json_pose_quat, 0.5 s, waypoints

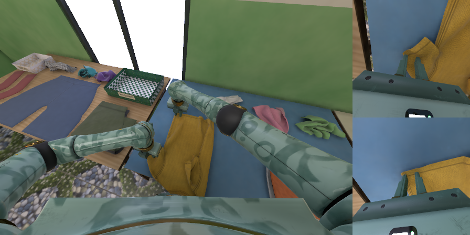R 573 -13 795, 7 -2 -100, -31 -95 0, 20. L 324 123 796, -1 0 -100, -31 -95 0, 20. Base. Head 0 54. Camera 135 0 1370, 58 0 -81, 0 -100 0
{"right": {"position": [0.573, -0.013, 0.795], "rotation": [0.007, 0.987, -0.157, 0.036], "gripper": 0.020}, "left": {"position": [0.324, 0.123, 0.796], "rotation": [0.000, -0.987, 0.158, 0.003], "gripper": 0.020}, "base": [0.000, 0.000, 0.000], "head": [0.001, 0.949]}

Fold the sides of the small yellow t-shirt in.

{"right": {"position": [0.572, -0.016, 0.788], "gripper": 0.013}, "left": {"position": [0.325, 0.120, 0.794], "rotation": [0.000, -0.987, 0.158, 0.004], "gripper": 0.013}}
